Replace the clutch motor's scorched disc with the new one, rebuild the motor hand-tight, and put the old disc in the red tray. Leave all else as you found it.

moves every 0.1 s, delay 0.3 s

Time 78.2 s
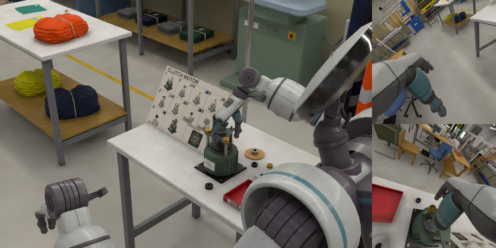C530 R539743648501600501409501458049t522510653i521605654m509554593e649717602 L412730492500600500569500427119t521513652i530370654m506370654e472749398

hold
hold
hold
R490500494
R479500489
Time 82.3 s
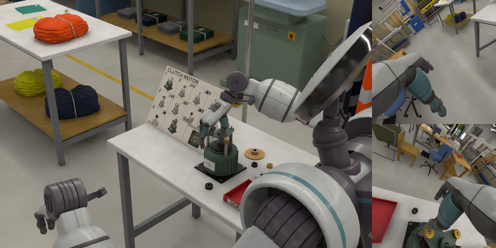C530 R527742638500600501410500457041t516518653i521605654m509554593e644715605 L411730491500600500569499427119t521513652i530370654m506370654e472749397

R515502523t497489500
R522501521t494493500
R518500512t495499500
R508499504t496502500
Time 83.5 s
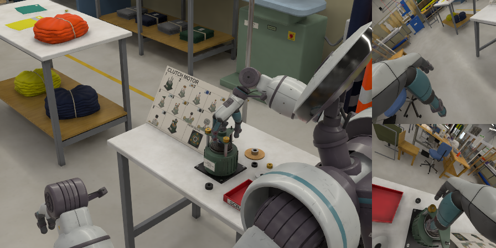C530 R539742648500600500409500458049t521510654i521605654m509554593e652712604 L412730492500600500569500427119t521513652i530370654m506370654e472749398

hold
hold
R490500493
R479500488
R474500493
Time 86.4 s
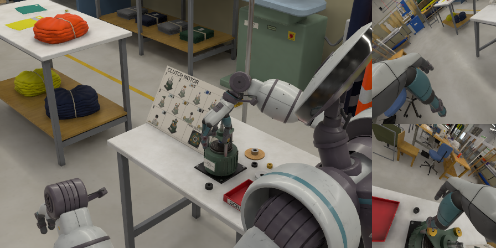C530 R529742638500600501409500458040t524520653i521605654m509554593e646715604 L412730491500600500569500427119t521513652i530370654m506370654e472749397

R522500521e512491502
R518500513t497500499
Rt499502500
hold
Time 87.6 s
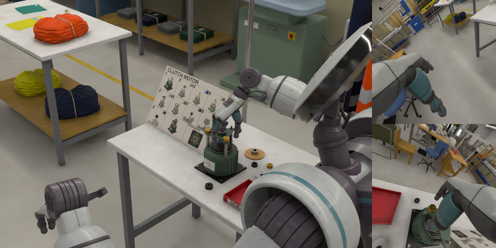C530 R539743649500600500406500467045t521512653i522601651m509554593e653712604 L412730492500600500569500427119t521513652i530370654m506370654e472749398

R501504500501525500500t501504492i501496492
R501504500501525501500t502505490i502496494
R500505500500524501500i501496496
R501505500500515500500t501504494i501496499
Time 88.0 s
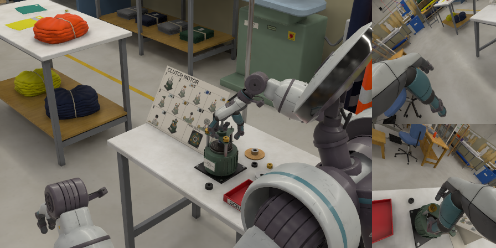C530 R540743649501600500400501503037t522517645i523595640m509554593e662712602 L412730491500600500569500427119t521513652i530370654m506370654e472749398

R500505500t500504497i500496500
R500505500t500504498i500495500
R500506500t500503499i500495500
R500505500i501495500
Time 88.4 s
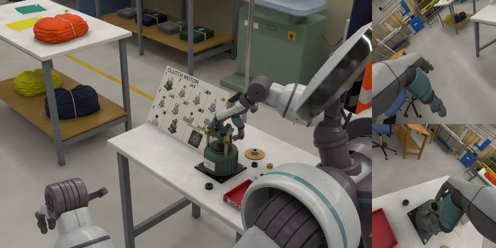C530 R540745649500600500405501530028t524524635i525590635m509554593e667713600 L412730491500600500569500427119t521513652i530370654m506370654e472749398

R500505500t500504500i500495500
Rt500505500i500495500
Ri500495500
Rt500504500i500495500
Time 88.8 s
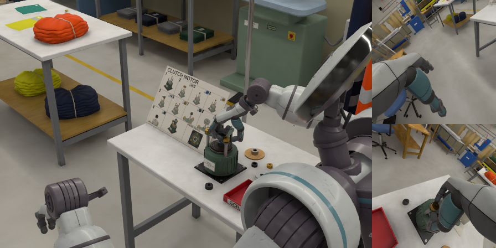C530 R540747649500600500405501530021t524527633i526584635m509554593e667714599 L412730492500600500569500427119t521513652i530370654m506370654e472749398

Rt500504500i500495500
Rt500504500i501495500
Rt500504500i500501500
Rt500501499i500498499
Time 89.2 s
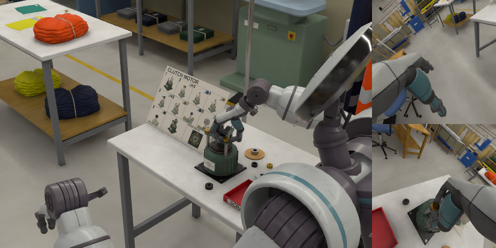C530 R540747649500600500405500530013t524533634i526578635m509554593e667714599 L412730492500600500569500427119t521513652i530370654m506370654e472749398

Rt501505498i501493497m500500497
Rt501509496i502488495m500499496
R500500500500498500500t501510495i502487494m500499496e502495501
R500500499500483500500t501512495i502487494m500500496e498490505
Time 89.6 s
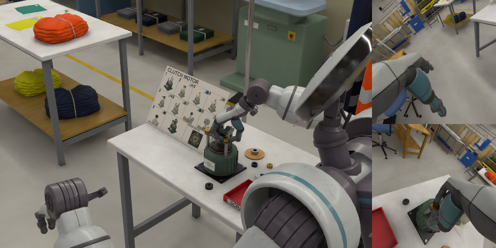C530 R540747649500600500405501530010t524535633i526577636m509554593e667714599 L412730491500600500569500427119t521513652i530370654m506370654e472749398

R500500499500468500500m500500496
R499500500499458501500t502511497m500500496
R499499500499455501500m500500496
R499499500499453500500
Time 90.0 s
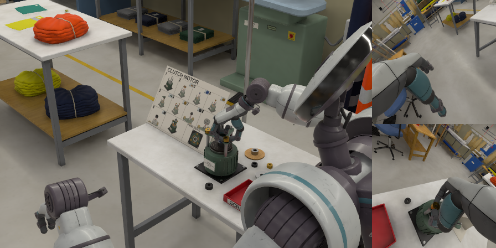C530 R539747649501600500401501515006t523537632i527575635m509554587e666712600 L412730491500600500569500427119t521513652i530370654m506370654e472749398

R499498500499452500500m500500496
R500497500499464500500
R500496500500482499500
R501496500500495499500m500501498
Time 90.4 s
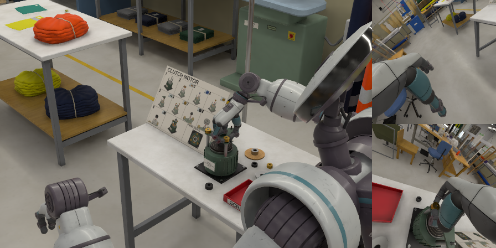C530 R539748648500600501412500452006t523538633i527575635m509554583e654712604 L412730491500600500569499427119t521513652i530370654m506370654e472749398

hold
hold
hold
R500497501
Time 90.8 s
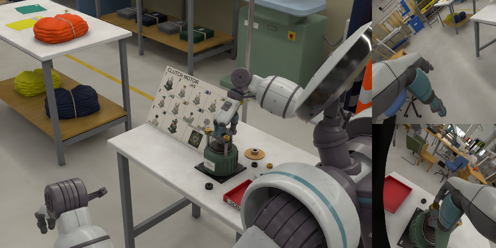C530 R539747648500600500426500432007t523537633i526575635m509555580e644711606 L412730492500600500569500427119t521513652i530370654m506370654e472749398

R501493501
R501489501
R501488501
R500492500
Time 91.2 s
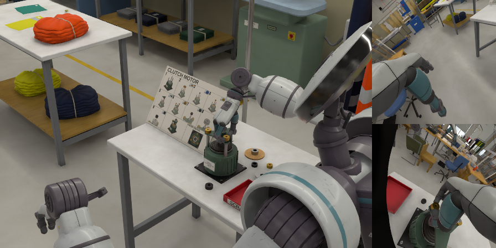C530 R539746648500600500426500432007t523537633i527575635m509555579e644711607 L412730492500600500569500427119t521513652i530370654m506370654e472749398

hold
hold
hold
hold
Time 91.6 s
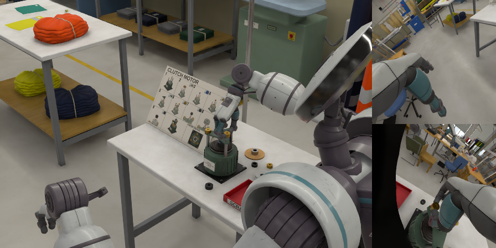C530 R539742648500600500426500432007t523537633i527575635m509555579e644709607 L412730492500600500569500427119t521513652i530370654m506370654e472749398

hold
R500488500
R501476501
R506465507500502500500
R513466514500504500500e507482506
R526476528500508500500
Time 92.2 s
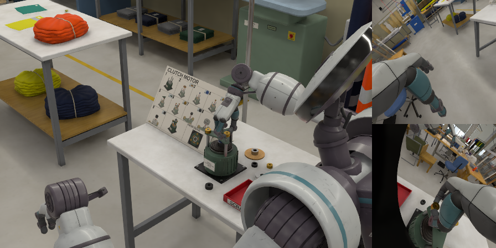C530 R539741648500600500426500432007t523537633i527575635m509555579e643709607 L412730492500600500569499427119t521513652i530370654m506370654e472749398

R538492539500511500500
R544500546500512500500
R545501547500513500500
R544500546500513500500
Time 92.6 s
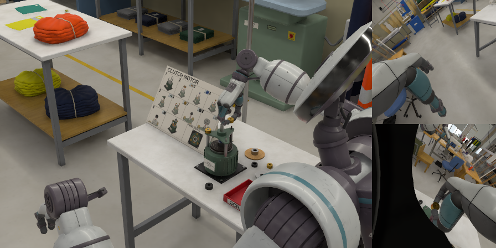C530 R544728654500600500422500437007t523537633i527575635m509555579e646703609 L411730491500600500569500427119t521513652i530370654m506370654e472749398

R543501545500513500500e515488501
R543503545501513499500t503511495m500501499e512488501
R543508545501514499500e509491501
R541517544501515500500e507495499
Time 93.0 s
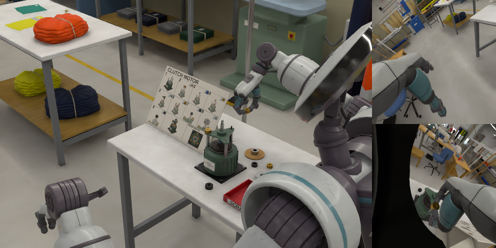C530 R563728674500600499412499452007t523537633i527575635m509555579e654699609 L412730492500600500569500427119t521513652i530370654m506370654e472749398

R538527541501517500500
R532537535501518499500
R525548527501517499500
R516557517502516499500
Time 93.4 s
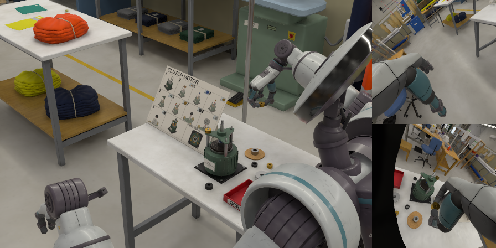C530 R581732692500600499404499471008t524537633i527575635m509556578e657695609 L412730491500600500569500427119t521513652i530370654m506370654e472749398

R508562509502515499500
R502564503502514500500e509524489
R500564501501513500500e505524489
R499561499501512500500e503523489
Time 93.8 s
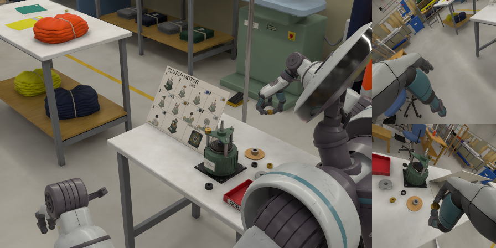C530 R592750704500600499400500495008t524537633i527575635m509556578e659700608 L412730492500600500569500427119t521513652i530370654m506370654e472749398

R498556498501510500500
R498541499501507500500
R499528499501504500500
R499517499
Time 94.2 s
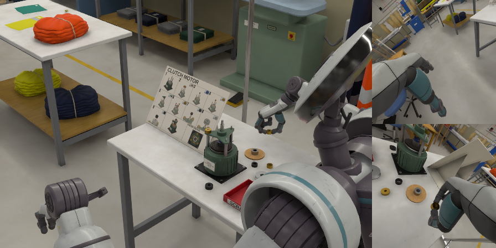C530 R594776705500600499401500514008t524537633i527575635m509556578e660710603 L412730492500600500569500427119t521513652i530370654m506370654e472749398

R499513499
R499508500
R500503500
hold
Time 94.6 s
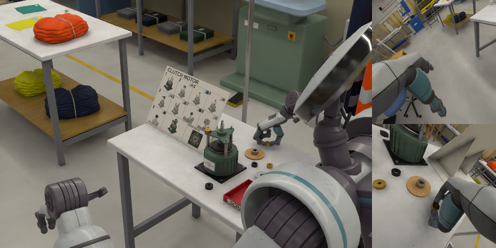C530 R593790705500600500402500521008t524537633i527575635m509556578e658715601 L412730492500600500569500427119t521513652i530370654m506370654e472749398

hold
hold
hold
hold
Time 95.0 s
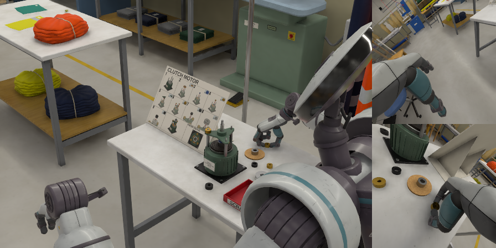C530 R593791705500600500402500521008t524537633i527574634m509556578e658716601 L412730491500600500569500427119t521513652i530370654m506370654e472749398

R500501500t502510497i502490496
R500499500t501504499i501496499
Rt500499500i500499500
Ri500500499
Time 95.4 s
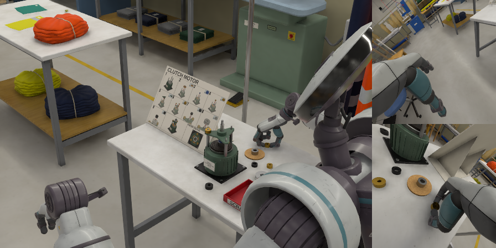C530 R593791705500600500402500521008t524537633i527574635m509556578e658716601 L412730491500600500569500427119t521513652i530370654m506370654e472749398

Rt500499499i500500499
R500498500i500501499
R500488500t500498500i500502500
R500475500500502500500t500494500i499507500m500499503
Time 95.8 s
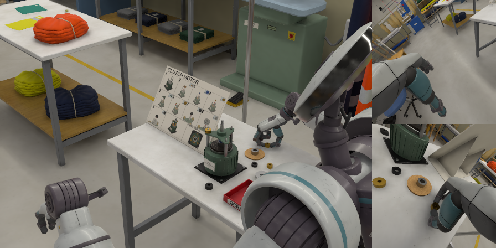C530 R593791705500600500402500521010t524535633i527575635m509556578e658715601 L412730492500600500569500427119t521513652i530370654m506370654e472749398

R500458500500509500500t500490501i498512500m500498508
R500448499500515500500t500490501i498513500m500499510e536478497
R498440498500519500500t499491507i498511503m500499509e538473498
R495438496500521500500t498491512i498509508m500500506e534472498
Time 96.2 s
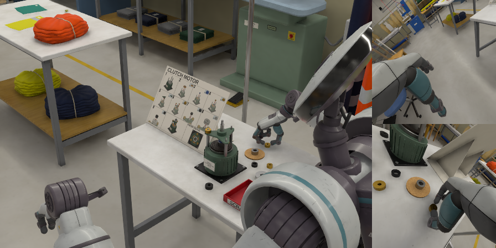C530 R593786705500600500403500522014t524532633i526579635m509556579e661714601 L412730492500600500569499427119t521513652i530370654m506370654e472749398

R489439494500523500500t497492515i497508513m500500504e528473498
R483439491500524501500t499492513i498510516
R475445486500526501500t501494508
R468450482500527500500t501498503i500504505
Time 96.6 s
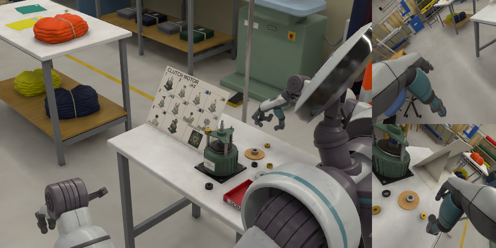C530 R592762704501600500411501546034t523520640i524594639m509554590e675704600 L412730491500600500569499427119t521513652i530370654m506370654e472749398

R459459477500527500500t501500501m500500501
R452469474500526500500t501499500
R447481471500525500500
R444489470500523500500t498499500
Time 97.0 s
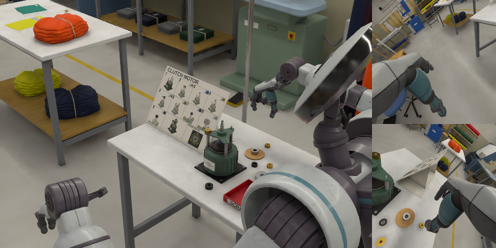C530 R583738699501600500434500575048t523511653i521605655m509554592e681695601 L412730491500600500569500427119t521513652i530370654m506370654e472749398

R443496469500521500500e450517512
R442499468500520499500e445516511
R442500468500520499500e439516509
R442502468500519499500e435516506
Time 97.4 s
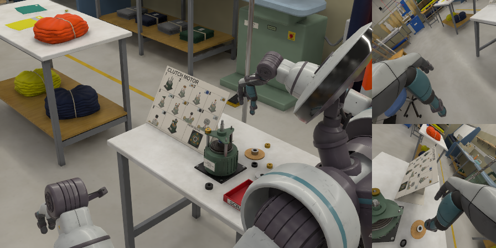C530 R561728687500600500465500594048t523511653i521605655m509554593e668699605 L412730492500600499569499427119t521513652i530370654m506370654e472749398

R444506469500519499500e435515503
R450512472500517499500e439514499
R466528481500511499500t504499500e462516495
R486534493e487514494
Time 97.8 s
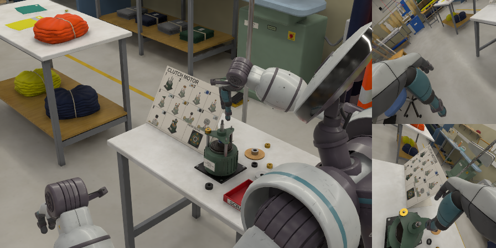C530 R538728674499600500493500600048t521511653i521605655m509554593e644706609 L412730492500600499569499427119t521513652i530370654m506370654e472749398

R500534499e501513494
R502525500e503509496
R501513500
hold
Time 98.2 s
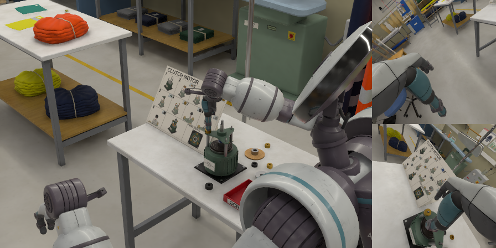C530 R523736666500600500510500600048t522511653i521605655m509554593e628712607 L411730491501600500569499427119t521513652i530370654m506370654e472749398

hold
hold
R499500512
R499500523
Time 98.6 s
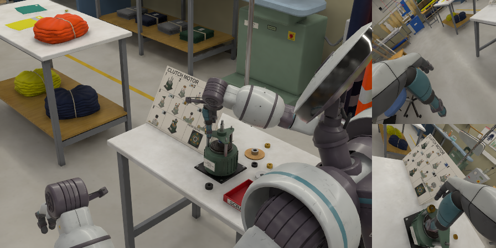C530 R524743666500600500509500600048t522511653i521605655m509554593e629714606 L412730492500600500569500427119t521513652i530370654m506370654e472749398

R506500524
R513501519
R514500519
R507499521t500507501
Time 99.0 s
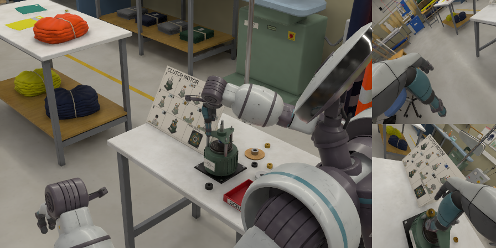C530 R524743671500600500510500600048t522511653i521605655m509554593e628713607 L412730491500600500569500427119t521513652i530370654m506370654e472749398

R496499521t501510501
R485500516t504511501
R479501505
R478501493t505503500e483498500
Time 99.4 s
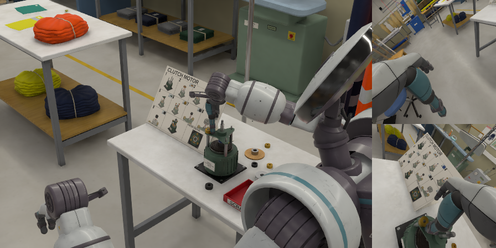C530 R528743679500600500509500600055t518504653i521605655m509554593e630712607 L412730491500600500569500427119t521513652i530370654m506370654e472749398

R486499484t502498500
R496498480t501495500
R507501482t499494500
R515501486t497493500
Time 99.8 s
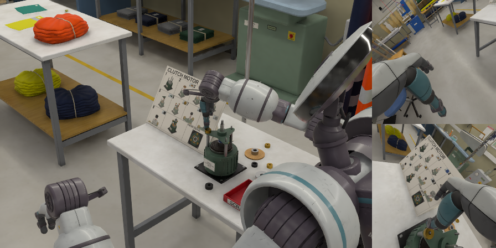C530 R521743682500600499509501600043t522516653i521605655m509554593e622711608 L411730492500600500569499427119t521513652i530370654m506370654e472749398

R520500496t493494500
R522500506t491496499
R516499516t491501499
R507500520t494507500
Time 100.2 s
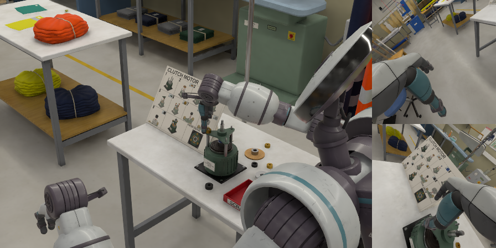C530 R521743674500600500510500600048t528511654i521605655m509554593e625713607 L411730491500600500569499427119t521513652i530370654m506370654e472749397

R495500520t498509500
R486500515t502509501
R480500504t503506500
R480500494t506502501e483498500
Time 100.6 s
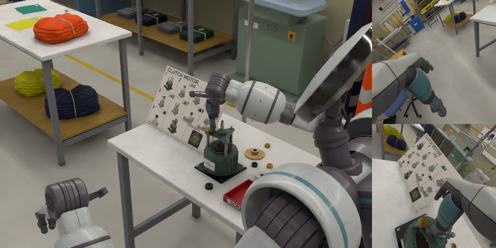C530 R528743679500600500510500600055t516504652i521605655m509554593e629712607 L412730491500600500569500427119t521513652i530370654m506370654e472749398

R485500485t507499501e492501500
R494501479t507495501e501504499
R505502479t504490500
R514500484t499487500
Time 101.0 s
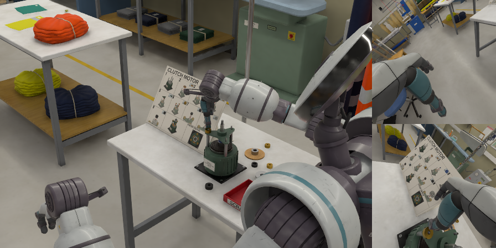C530 R522743682500600500509500600041t516518653i521605655m509554593e622711608 L412730492500600500569499427119t521513652i530370654m506370654e472749398

R521500494t496488499
R522501505t493492499
R517500515t492498500
R507500521t492504500
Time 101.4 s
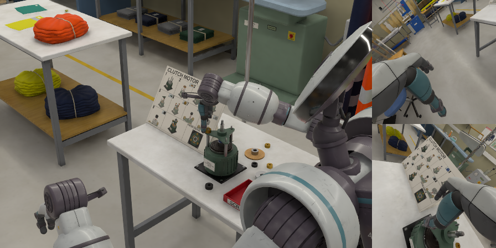C530 R521743675500600500510500600046t529513653i521605655m509554593e625713607 L411730491500600500569499427119t521513652i530370654m506370654e472749397

R495500521t495508500
R486501516t500510500
R480500505t504510501
R479500494t508506501e483498500
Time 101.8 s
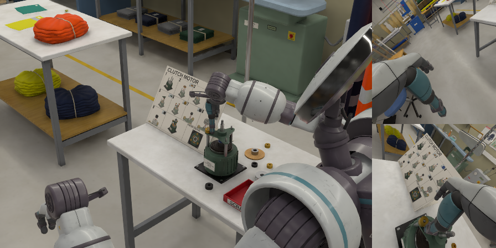C530 R528742679500600500509500600058t518501652i521605655m509554593e630712607 L412730491500600500569500427119t521513652i530370654m506370654e472749398

R484500484t509501501
R493500479t508496501
R505502479t505491501
R514500481t500489501
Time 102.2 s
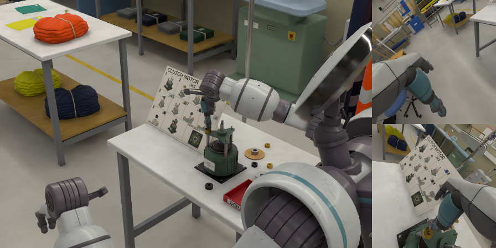C530 R522742682500600500509500600042t516517653i521605655m509554593e623711608 L412730492500600500569499427119t521513652i530370654m506370654e472749398

R514500476t496490500
R508501471t494494499
R502501479t496499499
R500501491t498502500
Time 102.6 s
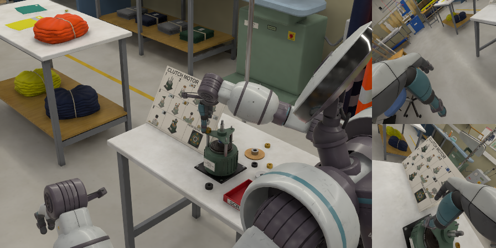C530 R521742674500600500510500600046t529513654i521605655m509554593e625713607 L411730491500600500569499427119t521513652i530370654m506370654e472749397

hold
Rt499502500
R500500502
R499500512
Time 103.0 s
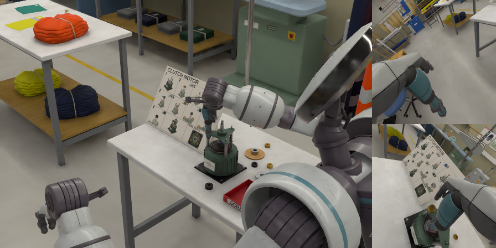C530 R524742666500600501510499600050t522509653i521605655m509554593e629715606 L412730491500600500569500427119t521513652i530370654m506370654e472749398

R499500523e494492504
R506500524
R514500519
R514500518
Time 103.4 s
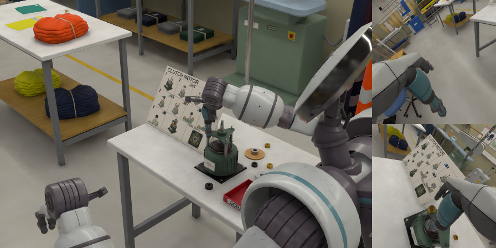C530 R524743668500600500509500600048t521511653i521605655m509554593e628715606 L412730491500600500569500427119t521513652i530370654m506370654e472749398

R508500521t500507501
R496500521t501510501
R485500516t504510501
R478501505t505508500
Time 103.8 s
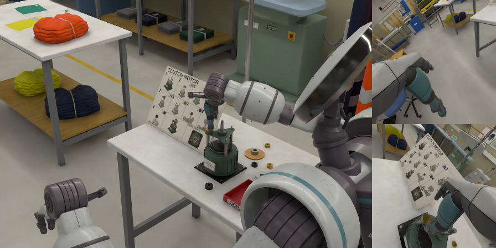C530 R527743676500600500509500600056t520503653i521605655m509554593e629712607 L412730491500600500569500427119t521513652i530370654m506370654e472749398

R479501493t506503500
R487499484
R496499480t502497500e502502499
R507500482t499495500e512502500
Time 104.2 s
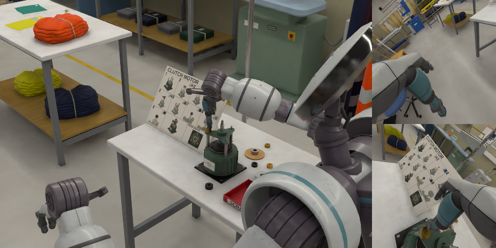C530 R523743683500600499509501600044t520515653i521605655m509554593e624711608 L412730492500600500569499427119t521513652i530370654m506370654e472749398

R515501486t497492500
R520501496t494492500
R522500506t491495500
R517500515t491500500
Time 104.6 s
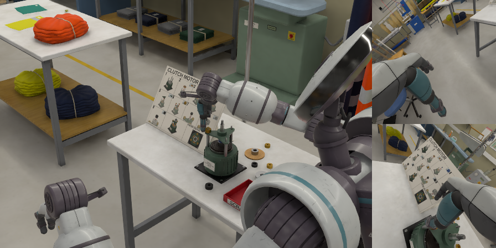C530 R520742676500600500510500600042t527517653i521605655m509554593e623712607 L411730491500600500569500427119t521513652i530370654m506370654e472749397

R507500521t492507500
R495500521t496509500
R485500516t501510500
R479500504t504507501
